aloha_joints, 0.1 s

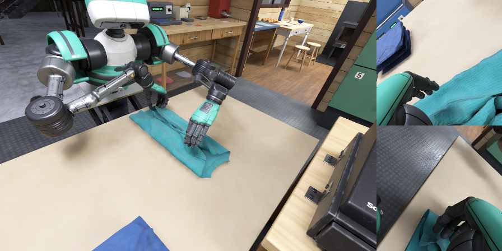R joints 88 34 -76 136 77 -71 9, 295 50 840, 1 -8 -100, -1 100 -8, 27, tips 15 26 124, 21 68 125, 4 68 125, -13 68 122, -27 70 109. L joints 87 24 -57 77 90 -80 -39, 595 15 874, 1 -1 -100, -10 99 -1, 96, tips 15 11 123, 21 -104 125, 4 -105 125, -13 -106 121, -28 -103 103. Torso joints 141. Base. Camera 924 -430 1331, -51 61 -61, 71 69 9
[1.518, 0.425, -1.002, 1.342, 1.574, -1.388, -0.674, 1.00, 0.015, 0.011, 0.123, 0.021, -0.104, 0.125, 0.004, -0.105, 0.125, -0.013, -0.106, 0.121, -0.028, -0.103, 0.103, 1.533, 0.589, -1.334, 2.375, 1.339, -1.236, 0.160, 0.29, 0.015, 0.026, 0.124, 0.021, 0.068, 0.125, 0.004, 0.068, 0.125, -0.013, 0.068, 0.122, -0.027, 0.070, 0.109, 0.141, 0.000, 0.000, 0.000]

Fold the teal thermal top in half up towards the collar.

[1.535, 0.442, -0.988, 1.352, 1.574, -1.401, -0.634, 1.00, 0.015, 0.011, 0.123, 0.021, -0.105, 0.125, 0.004, -0.105, 0.125, -0.013, -0.105, 0.121, -0.028, -0.103, 0.103, 1.577, 0.556, -1.343, 2.352, 1.379, -1.322, 0.176, 0.30, 0.015, 0.025, 0.124, 0.021, 0.069, 0.125, 0.004, 0.068, 0.125, -0.013, 0.069, 0.122, -0.027, 0.071, 0.109, 0.141, 0.000, 0.000, 0.000]
